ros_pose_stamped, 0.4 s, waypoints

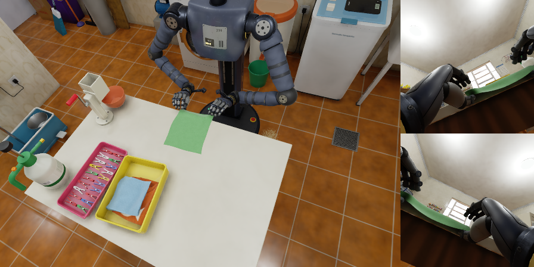R 397 -104 887, 95 25 -19, 19 0 98, 35, tips 15 21 124, 21 70 125, 4 71 125, -12 71 122, -27 75 109. L 385 61 889, 95 -26 -18, -19 0 -98, 30, tips 15 -23 125, 21 -68 125, 4 -68 125, -13 -67 122, -27 -70 109. Base. Camera 1043 398 1879, -45 -30 -84, -38 92 -12
right_pose: {position: {x: 0.3974, y: -0.1041, z: 0.8866}, orientation: {x: 0.485, y: 0.599, z: 0.514, w: 0.377}}
right_gripper: {position: 0.0350}
right_thumb: {thumb_x: 0.0152, thumb_y: 0.0205, thumb_z: 0.1243}
right_index: {index_x: 0.0210, index_y: 0.0699, index_z: 0.1252}
right_middle: {middle_x: 0.0038, middle_y: 0.0711, middle_z: 0.1254}
right_ring: {ring_x: -0.0123, ring_y: 0.0705, ring_z: 0.1220}
right_little: {little_x: -0.0273, little_y: 0.0748, little_z: 0.1093}
left_pose: {position: {x: 0.3845, y: 0.0610, z: 0.8894}, orientation: {x: -0.480, y: 0.599, z: -0.520, w: 0.373}}
left_gripper: {position: 0.0301}
left_thumb: {thumb_x: 0.0153, thumb_y: -0.0230, thumb_z: 0.1246}
left_index: {index_x: 0.0209, index_y: -0.0683, index_z: 0.1253}
left_middle: {middle_x: 0.0040, middle_y: -0.0679, middle_z: 0.1251}
left_ring: {ring_x: -0.0127, ring_y: -0.0669, ring_z: 0.1220}
left_little: {little_x: -0.0274, little_y: -0.0703, little_z: 0.1092}
base: {forward: 0.0000, left: 0.0000, turn_left: 0.000}

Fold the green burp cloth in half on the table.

right_pose: {position: {x: 0.3933, y: -0.1043, z: 0.8903}, orientation: {x: 0.485, y: 0.599, z: 0.513, w: 0.377}}
right_gripper: {position: 0.0313}
right_thumb: {thumb_x: 0.0151, thumb_y: 0.0172, thumb_z: 0.1243}
right_index: {index_x: 0.0210, index_y: 0.0627, index_z: 0.1252}
right_middle: {middle_x: 0.0038, middle_y: 0.0630, middle_z: 0.1254}
right_ring: {ring_x: -0.0123, ring_y: 0.0608, ring_z: 0.1220}
right_little: {little_x: -0.0274, little_y: 0.0671, little_z: 0.1094}
left_pose: {position: {x: 0.3876, y: 0.0610, z: 0.8921}, orientation: {x: -0.480, y: 0.599, z: -0.520, w: 0.373}}
left_gripper: {position: 0.0152}
left_thumb: {thumb_x: 0.0154, thumb_y: -0.0314, thumb_z: 0.1247}
left_index: {index_x: 0.0209, index_y: -0.0602, index_z: 0.1253}
left_middle: {middle_x: 0.0040, middle_y: -0.0598, middle_z: 0.1252}
left_ring: {ring_x: -0.0127, ring_y: -0.0572, ring_z: 0.1220}
left_little: {little_x: -0.0274, little_y: -0.0622, little_z: 0.1092}
